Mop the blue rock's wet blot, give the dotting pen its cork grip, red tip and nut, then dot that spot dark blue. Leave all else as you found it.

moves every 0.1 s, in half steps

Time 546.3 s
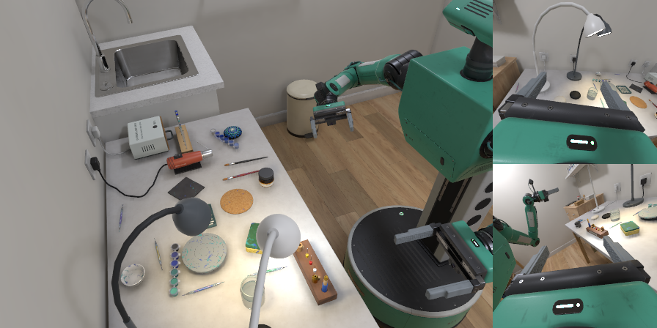C543 R560682483495507400403521507110e612702613 L568649338402512486486504599110e676717333

R502498501 L502498501
B500497500
B500488501
B499476502
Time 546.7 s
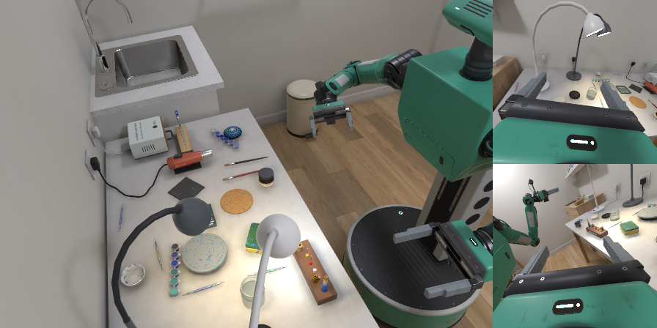C543 R560681485495507400403521507110e611702615 L567650339402512485486504599110e676717334

B499465504
B499454504
B499445505
B499439506
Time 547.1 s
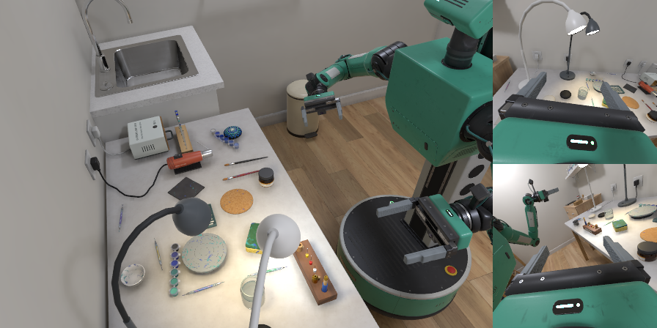C543 R553681503496507400402521505110e605702632 L563650358402512484485504599110e672717352

B499435506
B499432506
B499431506
B499433506
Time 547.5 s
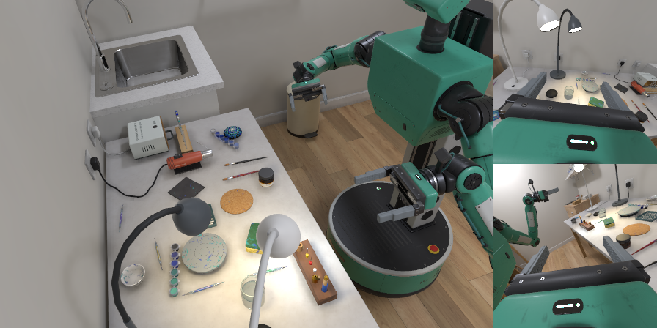C543 R544681528498507400402521503110e593702657 L557649384402512482483505598110e666717378

B499437506
B499444505
B499452505
B499461503
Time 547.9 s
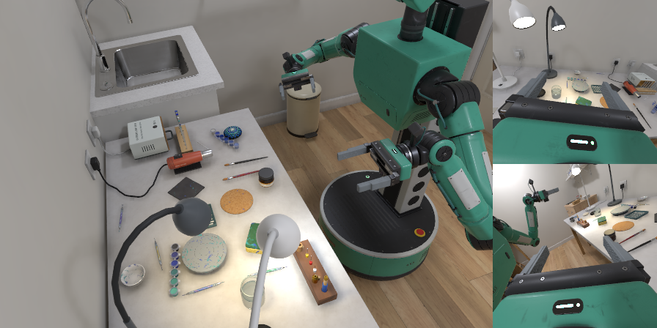C543 R537682548500507400402522502110e583702679 L551649404403512481481505598110e661717401

B499472503
B499484501
hold
hold
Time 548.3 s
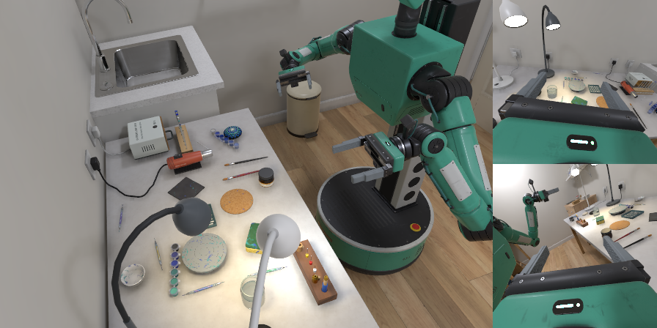C543 R535682554500507400402521502110e580701686 L550649409403512480481505598110e659717409

hold
hold
hold
R492500498506498516460
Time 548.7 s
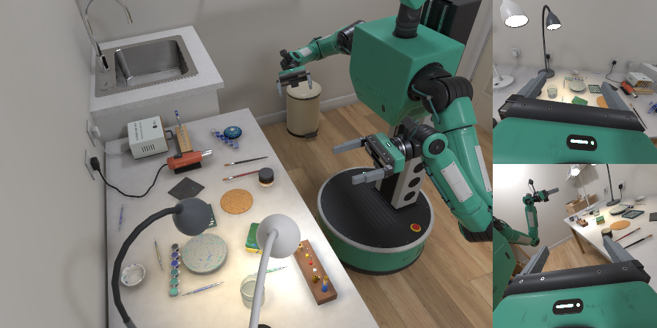C543 R535682553500507400402521502110e580702686 L550649409403512481481505598110e659717409

R479500493513498535460
R462500487523496555460
R450500483530494569460
R446500484532492577470e413454488
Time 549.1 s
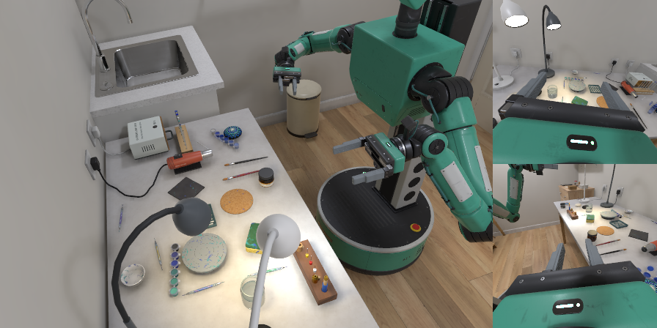C543 R526682550497524403402479498033e567693686 L550649409403512481481504598110e659717409

R445502485532488577500e424480473
R445502485533484575500e426498461
R445502485537480572500e424506451
R445502485538476571500
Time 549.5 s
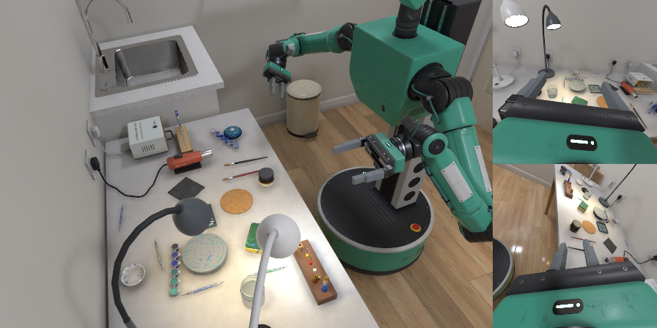C543 R516683547491542410423439480032e551691679 L550649409403512481481504598110e659717409

R445502485539472569500
R447504486539468567500
R447506486540464565500
R447506486542462562500
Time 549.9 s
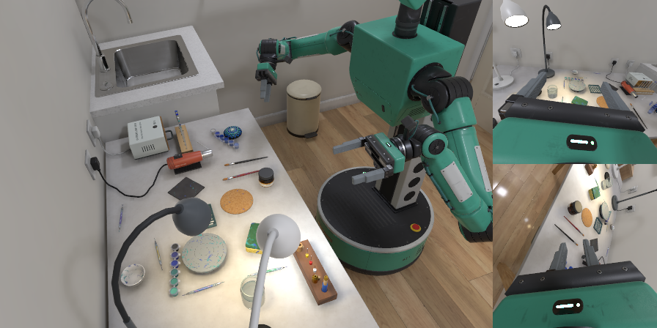C543 R504684544485561422466422446032e536692667 L550649409403512481481504598110e659717409

R446508488543458560500
R446508488543456555500
R446510488544452552500
R446512488546450548500
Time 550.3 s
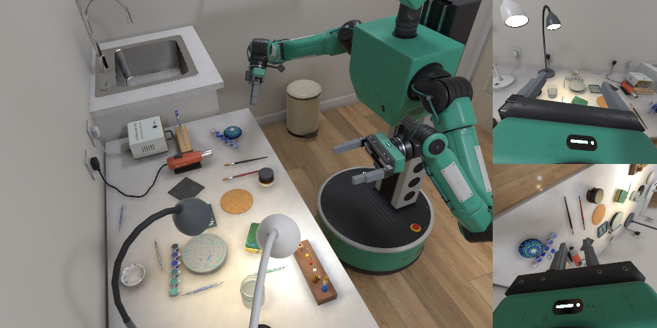C543 R491686541479578440523445420032e524688655 L550649408403512481481504598110e659717409

R448512489547446546500
R448514489549444543500
R446514488548442538500
R446516488548440534500
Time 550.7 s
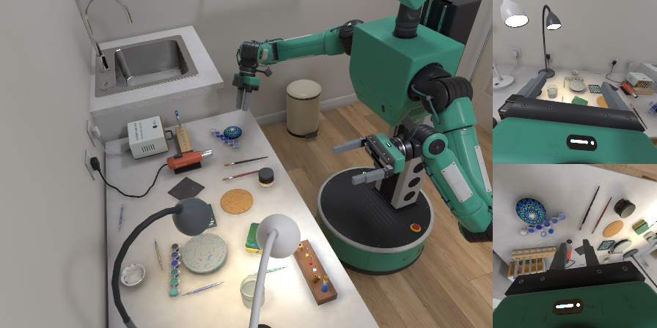C543 R480689538475589461566485426032e515682643 L550650408403512481481504598110e659717409

R447518491548438529500
R447520491550438525500
R447520491552436522500
R448520489550436517500
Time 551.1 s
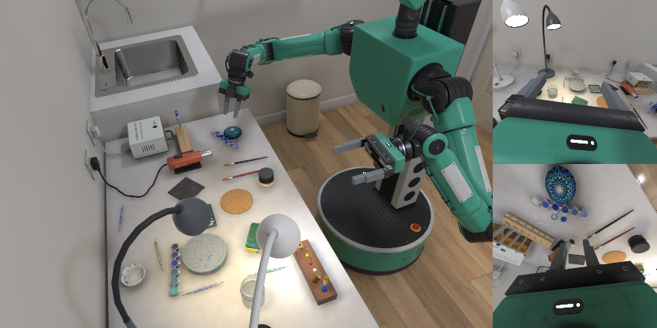C543 R470693536473594480589517458032e508675631 L550650408403512481481504598110e659717409

R448520489550434512500
R447522491549434508500
R447522491551434504500
R449522492551434500500
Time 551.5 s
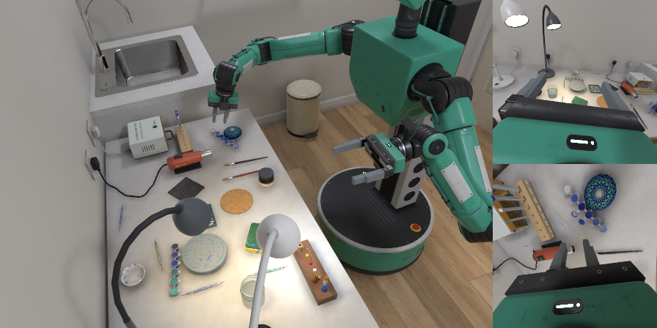C543 R457698534472596506595526518032e503668618 L550650408403512481481504598110e659717409

R450522490551434495500e487464428
R449526492550434492500e489464424
R451532492546440491500
R460552501535454492500
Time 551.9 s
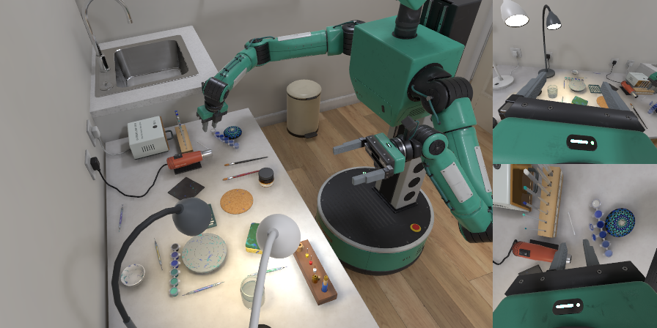C543 R446705532471592527577506563032e501661603 L550650408403512481481504598110e659717409

R470570508522472495500
R482574514510488498500
R490560513
R496532509
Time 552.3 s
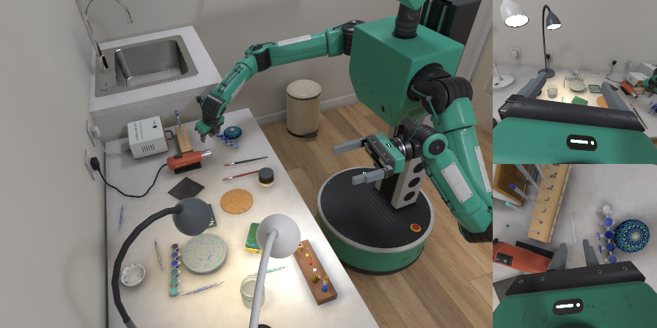C543 R442718534471590531572500569032e502666599 L550650408403512481481504598110e659717409

R500510504
hold
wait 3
R501498503
R502496505
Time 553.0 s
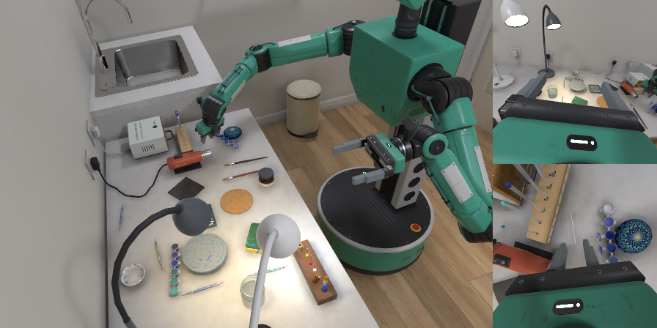C543 R442719534470590531572500569032e502667600 L550650408403512481481504598110e659717409

hold
hold
hold
R492514507
R484530515
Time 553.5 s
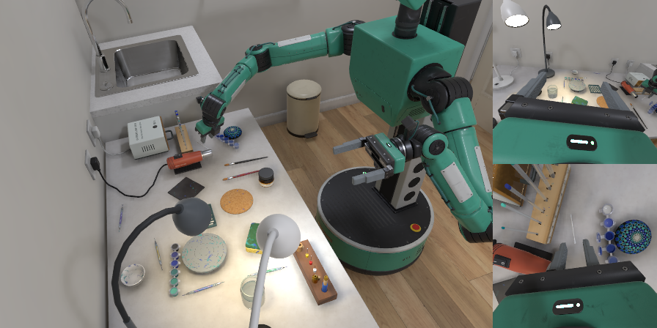C543 R442719534470590531572500569032e502667600 L550650408403512481481504598110e659717409

R477546520
R476548522
R483542517
R492530512
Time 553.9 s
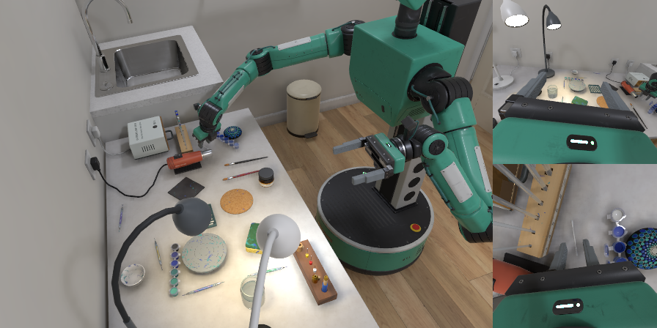C543 R437729538471591531572500569032e503672600 L550650408403512481481504598110e659717409

R497518505
R498514504
R499508502
hold
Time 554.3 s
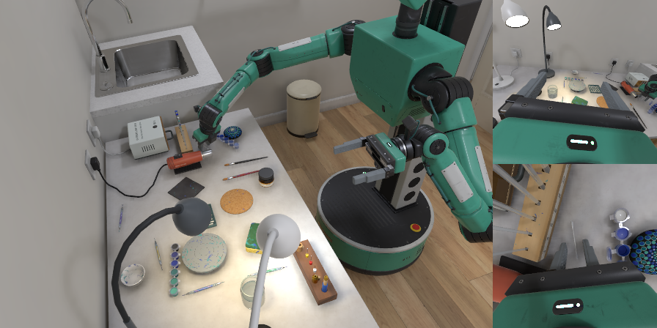C543 R436731539470590531572500569032e503673600 L551649408403512481481504598110e659717409

hold
R500508504501502498468
hold
R502508505501500498500
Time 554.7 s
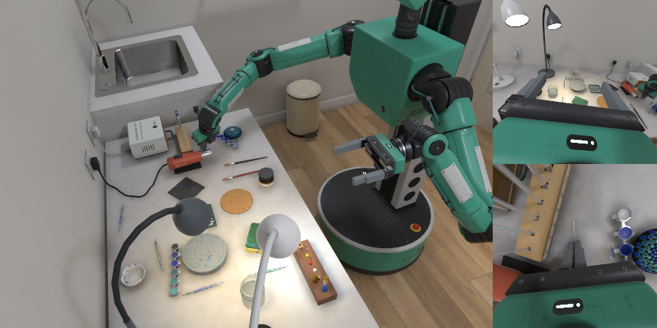C543 R436731538470590531572501569001e503673599 L550650408403512481481504598110e659717409

hold
R503500508
R502484505
R500460504e496476500
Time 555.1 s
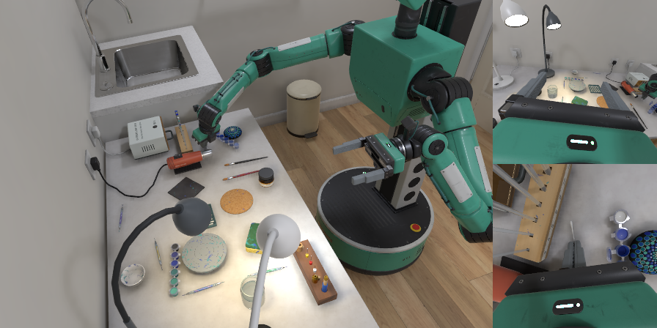C543 R436730539471591531572500569001e503672600 L550650408403512481481504598110e659717409

R502434501
R517426506498498499500
R543434511497492496500
R570452520494486493500
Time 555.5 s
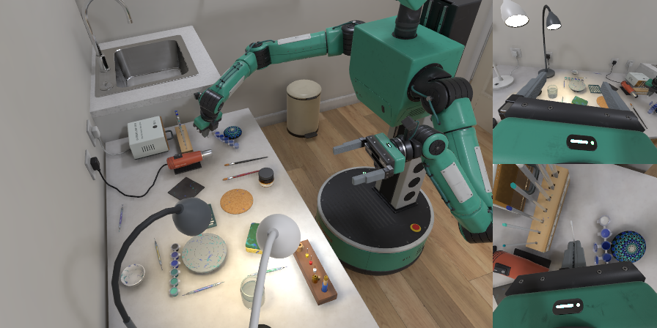C543 R442716540471591529569500572001e502666605 L550650408403512481481504598110e659717409

R597474523493480488500
R611490527491478487500e512506583
R619498529491476487500e515504582
R617502528491476487500
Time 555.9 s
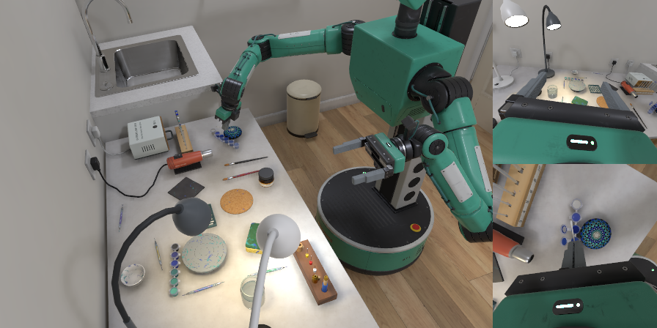C543 R464714545474595518557500582001e504666623 L550650408403512481481504598110e659717409

R612508526491476487500
R596512521493480488500
R574514517495486491500
R546510510496492494500
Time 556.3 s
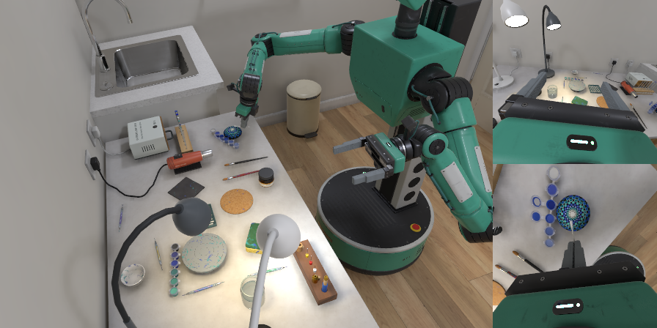C543 R482717549479597511546500589001e508669634 L550649408403512481481504598110e659717409

R520506505
hold
R502500501501500498500
hold
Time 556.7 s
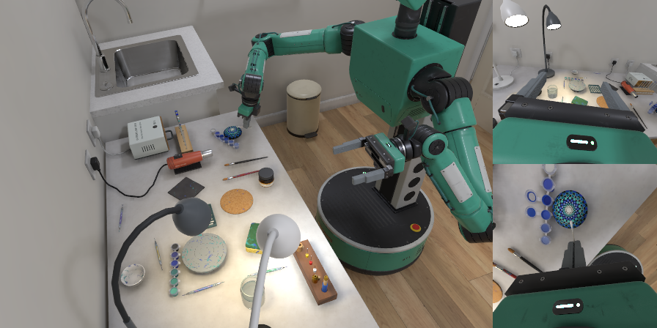C543 R483717549480597510545500589001e508669635 L550650408403512481481504598110e659717409

hold
R497496505496500494500
R496496509493500488500
R491498515489500482500
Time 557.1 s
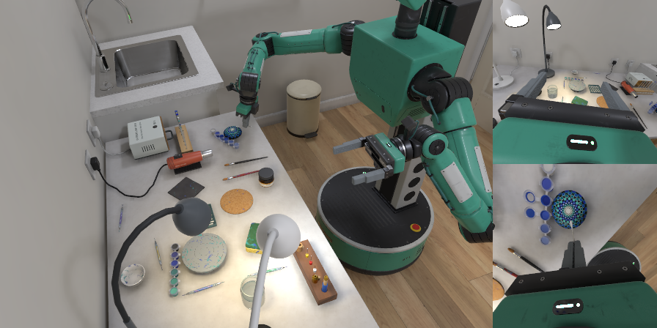C543 R482717550484598508545500589001e509669637 L550650408403512481481504598110e659717409

R490500517489500477500
R493504514491500482500
R497512507495500491500
R498512504499500497500
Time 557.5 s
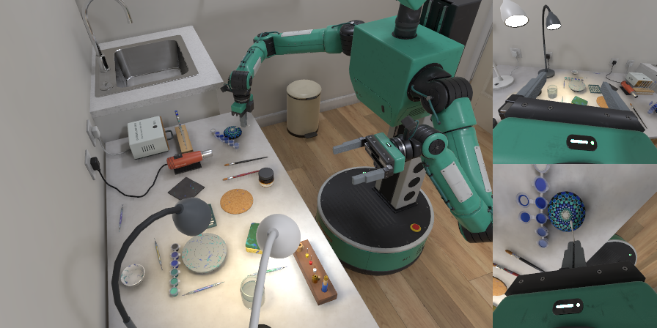C543 R480719552496600502545500589001e510671640 L550649408403512481481504598110e659717409

R501508503
R504504506498500499500
R507502510499500497500
R507500512499500497500
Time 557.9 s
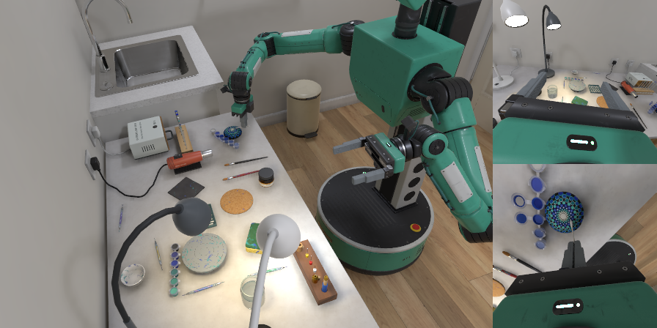C543 R481720553498600501545500589001e511671641 L550649408403512481481504598110e659717409

R507500510497500496500
R504498502497500496500
R498498495
R496498489499500497500
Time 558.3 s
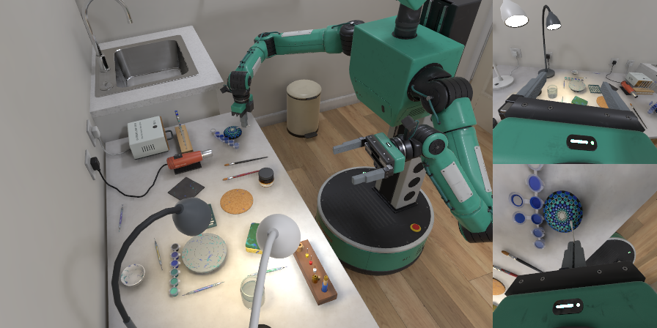C543 R481720553500600500545500589001e511672642 L550649408403512481481504598110e659717409

R497498492499500497500
R501498498497500496500
R506500507497500496500
R507500512
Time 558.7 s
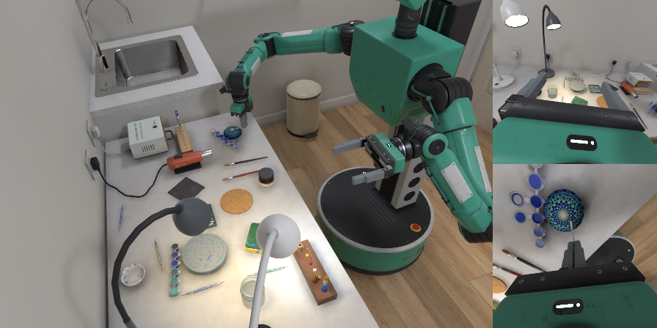C543 R481720553502600499545500589001e511672641 L550650408403512481481504598110e659717409

R507500510499500497500
R503500504499500497500
R498498495497500496500
R495498491497500496500
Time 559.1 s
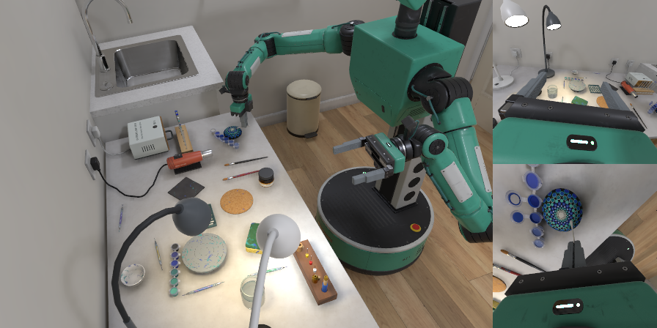C543 R482720554504600498545500589001e512672642 L550649408403512481481504598110e659717409

R497498492
R503498499499500497500
R506498505499500497500
R507500510497500496500
